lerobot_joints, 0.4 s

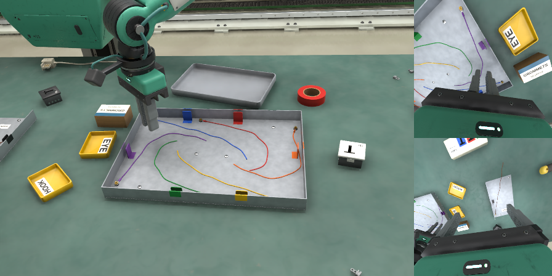R joints 109 1 -88 74 -72 97 -105, 567 113 219, 0 0 -100, 0 -100 0, 110. L joints -29 114 20 126 101 -69 6, 438 387 49, 1 0 -100, -62 -79 -1, 14. Torso joints 536. Camera 1012 694 490, -75 -25 -61, -25 96 -8
{"right_j1.pos": 109.0, "right_j2.pos": 1.0, "right_j3.pos": -88.1, "right_j4.pos": 74.3, "right_j5.pos": -72.2, "right_j6.pos": 97.1, "right_j7.pos": -105.2, "right_grip.pos": 100, "left_j1.pos": -28.8, "left_j2.pos": 114.4, "left_j3.pos": 20.2, "left_j4.pos": 125.9, "left_j5.pos": 101.0, "left_j6.pos": -68.8, "left_j7.pos": 6.3, "left_grip.pos": 13, "t1.pos": 536.3}

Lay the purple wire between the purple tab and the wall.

{"right_j1.pos": 109.0, "right_j2.pos": 1.0, "right_j3.pos": -88.1, "right_j4.pos": 74.4, "right_j5.pos": -72.2, "right_j6.pos": 97.1, "right_j7.pos": -105.2, "right_grip.pos": 100, "left_j1.pos": -33.9, "left_j2.pos": 115.7, "left_j3.pos": 19.8, "left_j4.pos": 125.1, "left_j5.pos": 98.3, "left_j6.pos": -64.3, "left_j7.pos": 8.0, "left_grip.pos": 13, "t1.pos": 536.3}
